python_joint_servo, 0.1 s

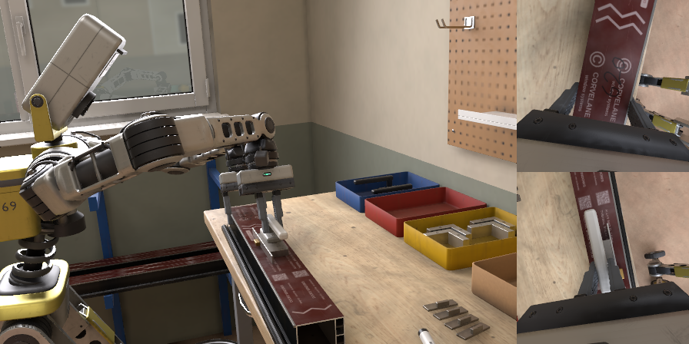R joints 120 43 -118 92 -84 99 134, 475 -308 108, -1 -36 -93, -100 2 0, 18. L joints 76 10 -65 79 -99 91 -27, 478 -49 44, -1 -33 -94, -100 4 0, 78. Torso joints 367. Camera 216 -1276 476, 23 94 -24, 96 -25 -7
right.servo_j([2.093, 0.754, -2.052, 1.611, -1.468, 1.719, 2.334])
right.gripper.move(0.018)
left.servo_j([1.323, 0.178, -1.141, 1.386, -1.735, 1.589, -0.478])
left.gripper.move(0.078)
torso.move(0.367)

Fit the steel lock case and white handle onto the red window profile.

right.servo_j([2.092, 0.754, -2.053, 1.612, -1.468, 1.717, 2.335])
right.gripper.move(0.048)
left.servo_j([1.324, 0.178, -1.140, 1.389, -1.734, 1.591, -0.474])
left.gripper.move(0.110)
